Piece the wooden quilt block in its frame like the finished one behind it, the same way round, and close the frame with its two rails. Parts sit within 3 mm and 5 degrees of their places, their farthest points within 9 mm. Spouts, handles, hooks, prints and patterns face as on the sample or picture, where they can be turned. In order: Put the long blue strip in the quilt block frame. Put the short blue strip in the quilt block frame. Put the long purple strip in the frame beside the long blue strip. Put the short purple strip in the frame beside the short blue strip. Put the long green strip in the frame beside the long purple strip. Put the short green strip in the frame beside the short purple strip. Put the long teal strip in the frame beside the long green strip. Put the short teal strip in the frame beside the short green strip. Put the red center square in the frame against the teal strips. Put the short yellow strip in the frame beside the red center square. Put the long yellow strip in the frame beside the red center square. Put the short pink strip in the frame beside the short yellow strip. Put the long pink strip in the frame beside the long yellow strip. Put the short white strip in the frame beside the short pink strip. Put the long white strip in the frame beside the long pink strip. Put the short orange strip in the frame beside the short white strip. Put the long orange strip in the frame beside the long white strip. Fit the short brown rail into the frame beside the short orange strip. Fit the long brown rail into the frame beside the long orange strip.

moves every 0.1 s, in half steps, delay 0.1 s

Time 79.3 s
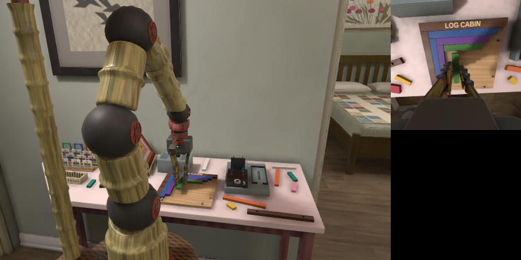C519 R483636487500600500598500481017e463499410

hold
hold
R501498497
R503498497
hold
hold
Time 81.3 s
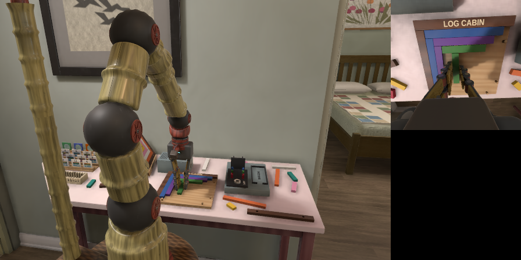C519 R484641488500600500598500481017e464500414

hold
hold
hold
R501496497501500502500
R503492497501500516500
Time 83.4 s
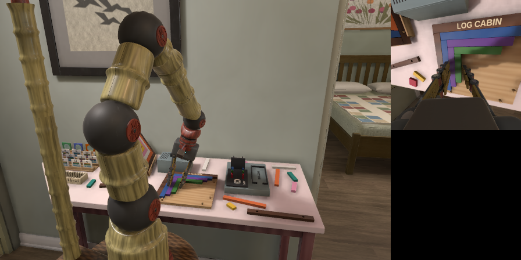C519 R479639490472596505594528482033e468501416

R519456500499498498497
R544454506499496496500
R572460512498496494500
R594470516498496494500
R606480519500494494500
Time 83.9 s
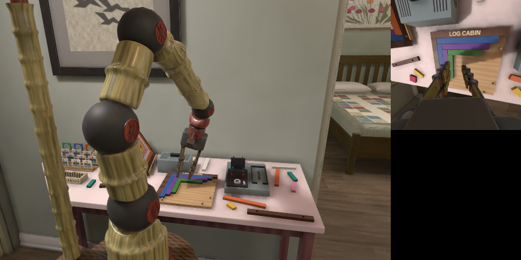C519 R490629492475597504595526484030e469499414

R610486518500494494500
R610490519499494492500
R610490519499494492500
R610490520499496492500
R610490520499496492500
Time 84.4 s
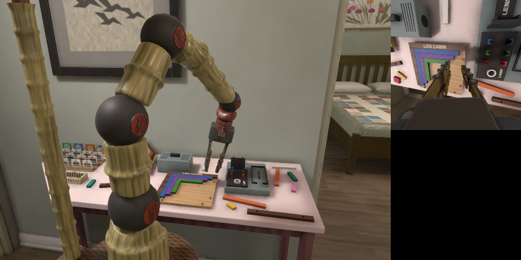C519 R518626497479598502597521489030e479502423

R610490520499494492500
R610492519502494493500
R610492519502494493500
R610490519499496492500
R608490520499496492500
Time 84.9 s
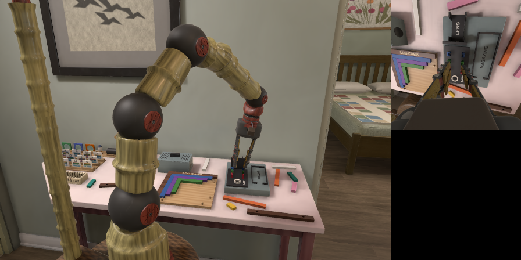C519 R547624502484599501599516494030e493507432

R610490519501494491500
R608492520501494491500
R608490520501494491500
R606492521499496492500
R608494520499494492500
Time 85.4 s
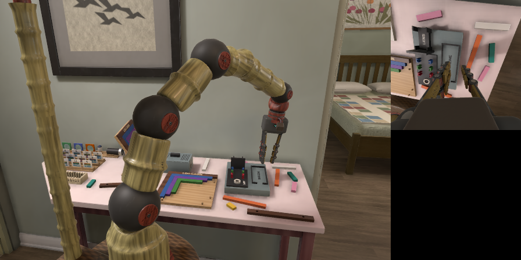C519 R576622507490599500599510499030e508516440

R606502521502494493500
R599520519502494493500
R586540517501496491500
R559554512501496491500
R530556507501494491500
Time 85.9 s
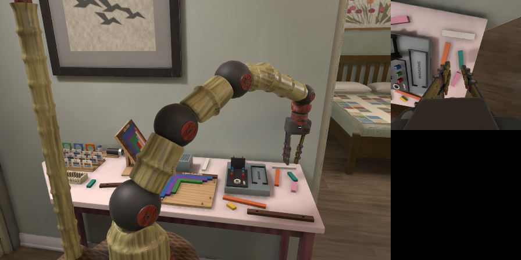C519 R602628512495600499600505503030e524531448

R510542503501494491500
R501526502501494491500
R498512501
hold
hold
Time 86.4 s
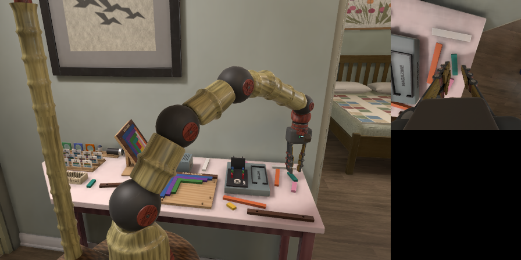C519 R605637512500600500600500507030e527536450

hold
hold
R496496499
R494494500
hold
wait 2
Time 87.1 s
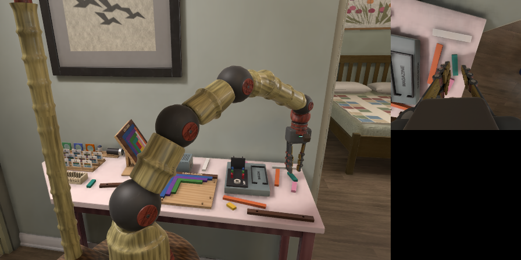C519 R605637513500600500600500507030e526535450

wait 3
R496510499
R494522500500498500500
R492532501
R494530502
R496524499
